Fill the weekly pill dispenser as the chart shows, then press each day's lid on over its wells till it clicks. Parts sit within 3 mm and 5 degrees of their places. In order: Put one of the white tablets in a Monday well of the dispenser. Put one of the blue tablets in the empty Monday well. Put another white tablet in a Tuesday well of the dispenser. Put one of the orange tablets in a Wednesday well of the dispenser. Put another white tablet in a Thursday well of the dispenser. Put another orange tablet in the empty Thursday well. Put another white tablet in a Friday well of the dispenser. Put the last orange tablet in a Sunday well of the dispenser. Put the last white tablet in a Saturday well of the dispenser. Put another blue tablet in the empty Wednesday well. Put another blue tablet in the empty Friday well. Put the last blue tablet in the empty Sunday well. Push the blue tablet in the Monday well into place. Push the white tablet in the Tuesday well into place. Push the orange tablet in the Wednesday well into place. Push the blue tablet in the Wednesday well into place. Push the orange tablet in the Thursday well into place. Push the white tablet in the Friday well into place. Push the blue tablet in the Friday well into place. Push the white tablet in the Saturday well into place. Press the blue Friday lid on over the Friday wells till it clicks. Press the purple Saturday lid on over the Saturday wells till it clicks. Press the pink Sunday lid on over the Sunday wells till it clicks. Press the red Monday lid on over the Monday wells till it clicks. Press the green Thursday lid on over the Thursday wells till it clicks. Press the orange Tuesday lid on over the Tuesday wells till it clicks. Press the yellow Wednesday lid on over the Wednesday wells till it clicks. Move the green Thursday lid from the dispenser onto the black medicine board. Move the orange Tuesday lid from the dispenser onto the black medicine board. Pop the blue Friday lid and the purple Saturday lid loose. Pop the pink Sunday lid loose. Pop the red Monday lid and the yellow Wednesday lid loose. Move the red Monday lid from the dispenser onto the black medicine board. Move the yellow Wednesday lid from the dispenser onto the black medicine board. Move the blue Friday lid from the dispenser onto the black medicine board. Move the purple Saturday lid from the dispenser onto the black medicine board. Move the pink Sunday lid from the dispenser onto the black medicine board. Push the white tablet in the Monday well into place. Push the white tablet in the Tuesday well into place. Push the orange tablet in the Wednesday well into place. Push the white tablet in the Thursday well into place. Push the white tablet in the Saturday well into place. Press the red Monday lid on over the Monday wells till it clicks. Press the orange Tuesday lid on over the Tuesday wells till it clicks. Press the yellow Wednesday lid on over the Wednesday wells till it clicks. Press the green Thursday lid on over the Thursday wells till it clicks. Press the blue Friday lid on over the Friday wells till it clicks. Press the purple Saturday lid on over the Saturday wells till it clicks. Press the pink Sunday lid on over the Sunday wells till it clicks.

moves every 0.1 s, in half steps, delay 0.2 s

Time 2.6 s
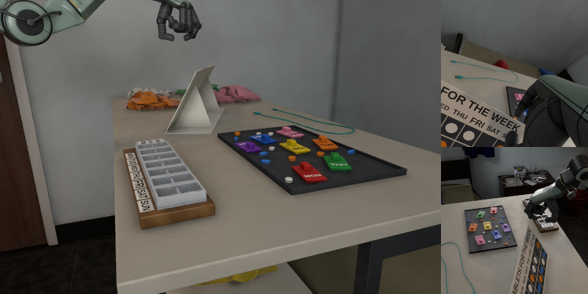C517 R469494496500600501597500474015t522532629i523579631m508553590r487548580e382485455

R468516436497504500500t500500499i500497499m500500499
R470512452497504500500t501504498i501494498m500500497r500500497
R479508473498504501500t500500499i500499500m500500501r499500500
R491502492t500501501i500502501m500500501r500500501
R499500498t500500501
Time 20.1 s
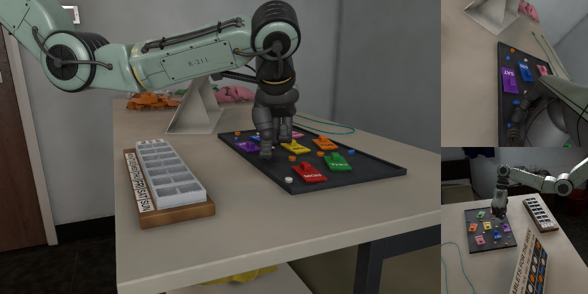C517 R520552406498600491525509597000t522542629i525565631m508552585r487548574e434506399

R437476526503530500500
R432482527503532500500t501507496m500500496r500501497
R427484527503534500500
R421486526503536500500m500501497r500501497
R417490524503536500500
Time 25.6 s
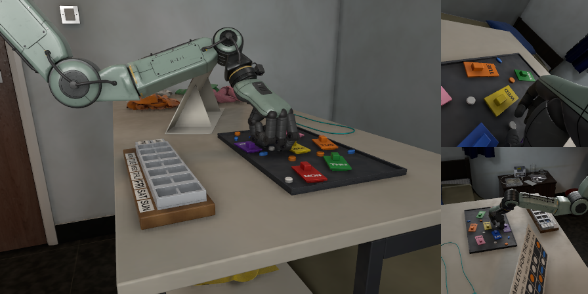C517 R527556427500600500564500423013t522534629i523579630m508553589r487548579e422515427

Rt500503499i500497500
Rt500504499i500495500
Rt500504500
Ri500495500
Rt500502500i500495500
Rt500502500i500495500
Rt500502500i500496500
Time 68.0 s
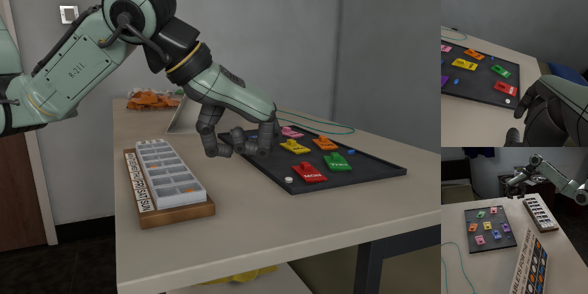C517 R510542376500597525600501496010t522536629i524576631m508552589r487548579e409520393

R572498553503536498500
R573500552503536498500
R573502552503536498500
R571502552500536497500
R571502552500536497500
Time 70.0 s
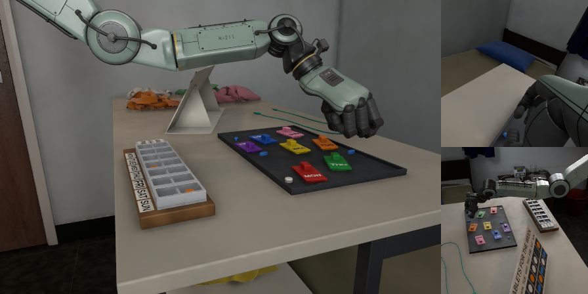C517 R569546417529594517551500414010t522536629i524576631m508552590r487548579e448493421

R461472489496484505500
R450464488496480505500
R443464486495478506500
R436462484493474508500
R428462482492470509500
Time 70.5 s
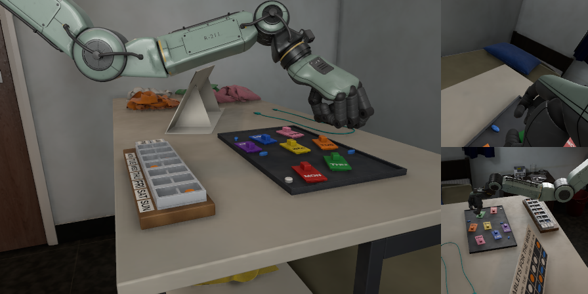C517 R558539414523596518563499423012t522534629i524578631m508553590r487548579e439503418

R422458482492468509500
R420458481492468509500
R418460480490468510500
R417462481490468510500
R416464479491468507500
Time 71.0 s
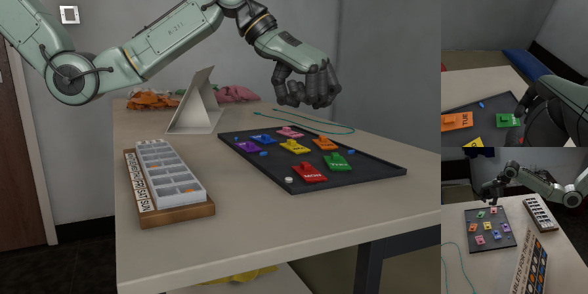C517 R537528409511598515583499444012t522534629i524578631m508553590r487548579e426513413

R414466481491468507500
R414468481489468509500
R412470482488468507500
R417476481489470506500
R424484483491472505500
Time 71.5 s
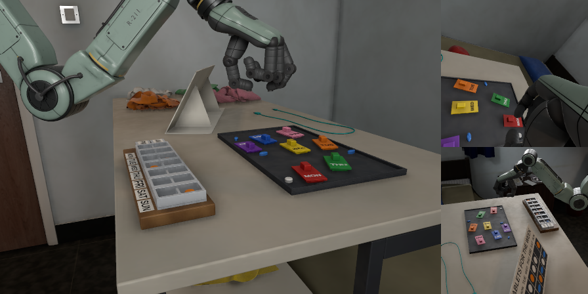C517 R512518404503600506596498471012t522534629i524578631m508553590r487548579e416519409

R439494487494478505500
R457502490495484504500
R478506494497490502500
R492504499
hold
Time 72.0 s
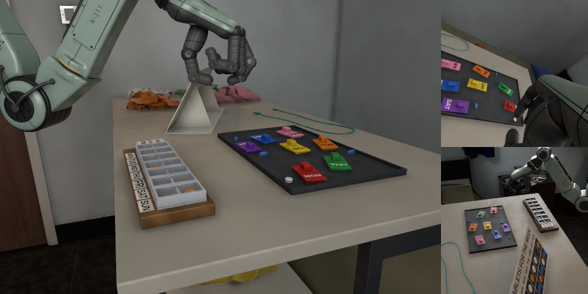C517 R498517400501600500599499489012t522534629i524578631m508553590r487548579e408522407

hold
R512502493497484502500
R522506486497468502500
R525512483497464502500
R526516485496464501500
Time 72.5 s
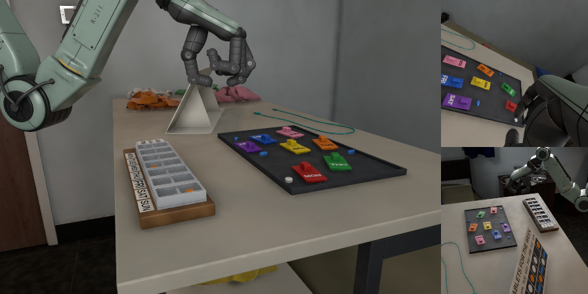C517 R500517399499600499600501502012t522534629i524578631m508553590r487548579e411521405

R523518487496462501500
R521518488496462501500
R523520487496464498500
R523520487496464498500
R520520487497464500500
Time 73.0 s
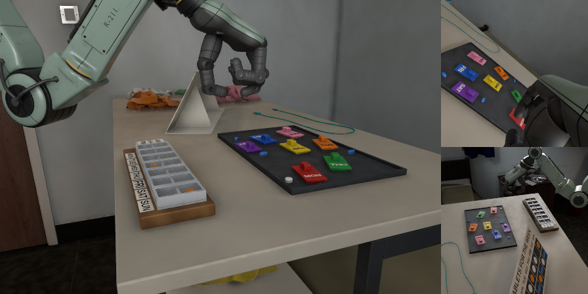C517 R507523395500600494593502537012t522534629i524578631m508553590r487548579e416518400

R520520487496464498500
R521520488496464498500
R521522488496464498500
R520522487496464498500
R519522488496462498500
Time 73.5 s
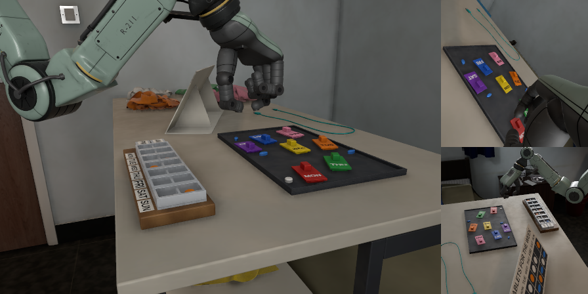C517 R513528391503600491574504567012t522534629i524578631m508553590r487548579e422514396

R519520488496462498500
R520520487496464498500
R520520487496464495500
R519522488496464495500
R519522488498464497500
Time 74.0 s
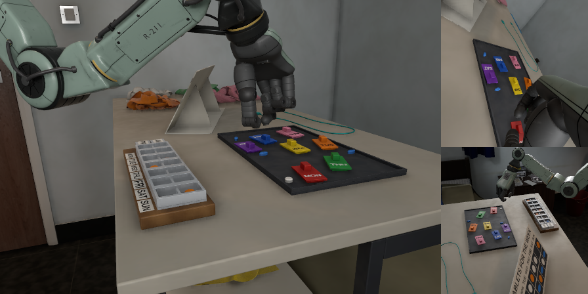C517 R518534388509599489546505589012t522534629i524578631m508553590r487548579e429508391

R520520487498464497500
R520522487496462495500
R519522488496462495500
R519520488498464497500
R520520487498464497500
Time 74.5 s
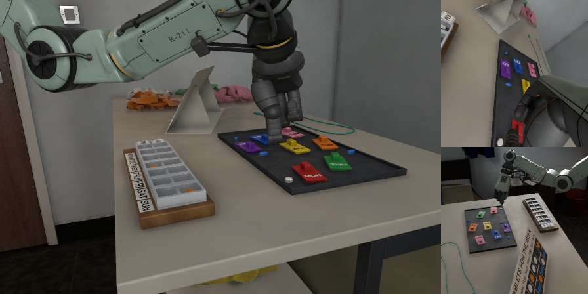C517 R525541384517598491508507599012t522534629i524578631m508553590r487548579e437500388

R519522485498464494500
R516520488499468496500
R509510493499482498500
R504502499499494498500
hold
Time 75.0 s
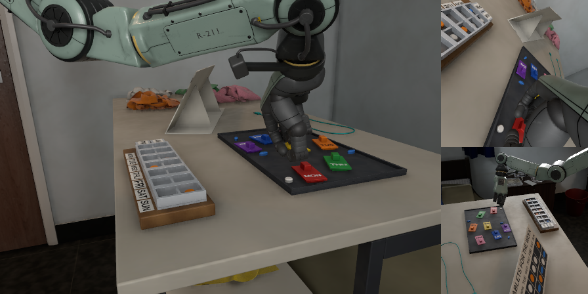C517 R529546381521598495483508598012t522534629i524578631m508553590r487548579e446489384

R498500501
R498504501
R497524502
R497542502
R497542502
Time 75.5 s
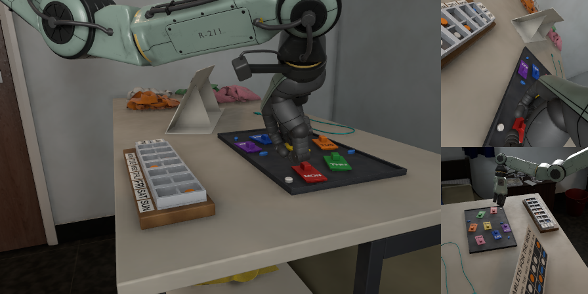C517 R529548381522597495483509598012t522534629i524578631m508553590r487548579e446490385

R498530501
R500518500
R500510500
hold
R500502500
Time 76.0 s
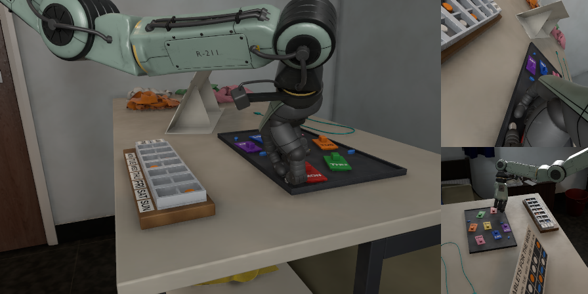C517 R528556382522597495483509598012t522534629i524578631m508553590r487548579e446490385

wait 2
Rt500503500i500496500
Rt500505500i500495500
Ri500495500
Ri501495500
Ri501495500
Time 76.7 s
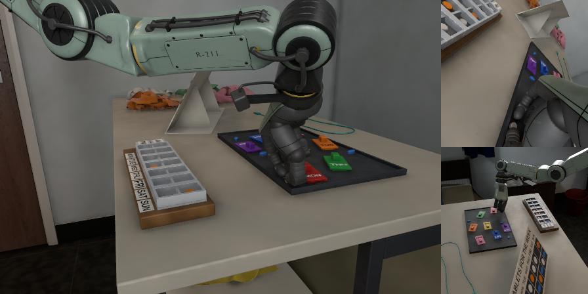C517 R528556382522597495483509598006t522538629i524574631m508553590r487548579e446490385

Rt500501500i501495500
Rt500502500i500497500
Rt500504500
Rt500504500
Rt500500499
